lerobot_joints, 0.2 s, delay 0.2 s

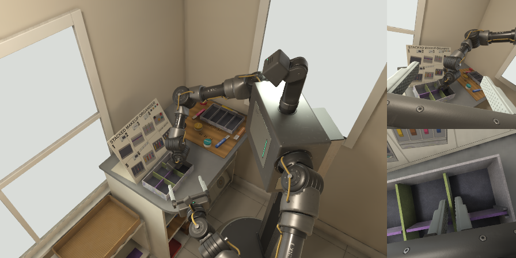R joints 67 25 -117 90 -61 -45 18, 497 -280 37, 33 -29 -90, -65 -76 0, 14. L joints 39 59 -51 128 -20 14 -110, 435 115 425, 18 -98 -7, -98 -19 8, 110. Torso joints 903. Base. Camera 479 778 1381, -8 -71 -70, -99 11 0
{"right_j1.pos": 67.4, "right_j2.pos": 25.1, "right_j3.pos": -117.4, "right_j4.pos": 90.0, "right_j5.pos": -61.2, "right_j6.pos": -45.3, "right_j7.pos": 18.3, "right_grip.pos": 13, "left_j1.pos": 39.0, "left_j2.pos": 58.8, "left_j3.pos": -51.5, "left_j4.pos": 127.9, "left_j5.pos": -19.8, "left_j6.pos": 13.9, "left_j7.pos": -110.5, "left_grip.pos": 100, "t1.pos": 903.0, "forward.pos": 0.0, "left.pos": 0.0, "turn_left.pos": 0.0}

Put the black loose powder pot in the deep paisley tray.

{"right_j1.pos": 68.5, "right_j2.pos": 25.4, "right_j3.pos": -116.5, "right_j4.pos": 92.8, "right_j5.pos": -64.8, "right_j6.pos": -45.6, "right_j7.pos": 21.4, "right_grip.pos": 14, "left_j1.pos": 38.9, "left_j2.pos": 58.9, "left_j3.pos": -51.5, "left_j4.pos": 127.9, "left_j5.pos": -19.8, "left_j6.pos": 13.9, "left_j7.pos": -110.5, "left_grip.pos": 100, "t1.pos": 903.0, "forward.pos": 0.0, "left.pos": 0.0, "turn_left.pos": 0.0}
